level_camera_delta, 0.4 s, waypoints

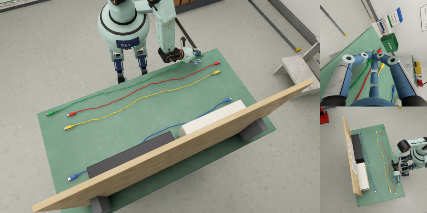R 273 952 781, 81 47 36, 56 -44 -70, 5, tips 0 -13 146, 3 1 144, -12 9 145. Base. Camera 1018, 4 91 42, 100 -4 0

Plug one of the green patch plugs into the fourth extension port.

R514452435500521500495t500510495i492495495m511491493
